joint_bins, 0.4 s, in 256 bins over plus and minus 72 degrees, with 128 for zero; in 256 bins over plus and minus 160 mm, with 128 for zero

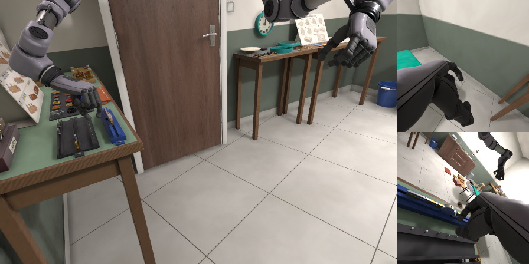R joints -15 57 82 108 -67 -108, 317 -482 922, 18 11 -98, 18 97 14, 5, tips 15 32 125, 22 61 126, 5 43 74, -11 40 66, -27 37 60. L joints 33 0 75 42 -83 -2, 607 107 1056, -28 -57 -77, -93 35 7, 32, tips 15 -14 109, 24 -79 111, 5 -43 74, -11 -40 66, -27 -38 59. Torso joints 632. Base. Camera 1064 -370 1197, -85 26 -47, 32 94 -6

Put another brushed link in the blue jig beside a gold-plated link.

148 127 90 125 106 109 13 128 128 128 128 128 128 128 128 128 128 128 128 128 128 128 128 128 128 128 128 128 86 128 128 128 128 128 128 128 128 128 128 128 128 128 128 128 128 128 128 128
